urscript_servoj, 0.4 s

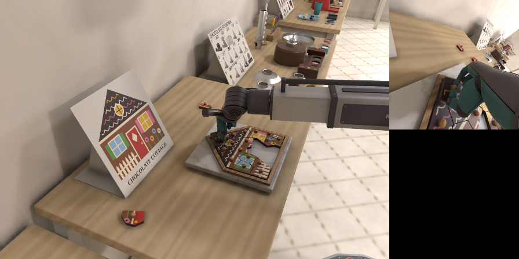R joints -32 83 131 -36 -74 82, 657 267 45, 0 3 -100, 75 -66 -2, 0, tips 18 36 104, 19 58 104, 7 32 70, -8 28 65, -17 31 57. Torso joints 670. Base. Camera 29 1027 721, 59 -59 -55, -69 -72 4
servoj([-0.5606, 1.4510, 0.131, -0.6197, -1.2875, 1.4237])
rq_move(255)
set_thumb([0.018, 0.036, 0.104])
set_index([0.019, 0.058, 0.104])
set_middle([0.007, 0.032, 0.070])
set_ring([-0.008, 0.028, 0.065])
set_little([-0.017, 0.031, 0.057])
set_torso([0.670])
set_base([0.000, 0.000, 0.0000])

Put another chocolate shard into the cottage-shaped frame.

servoj([-0.5684, 1.4397, 0.137, -0.6416, -1.3123, 1.4525])
rq_move(254)
set_thumb([0.018, 0.040, 0.101])
set_index([0.020, 0.052, 0.100])
set_ring([-0.008, 0.028, 0.064])
set_little([-0.016, 0.031, 0.057])
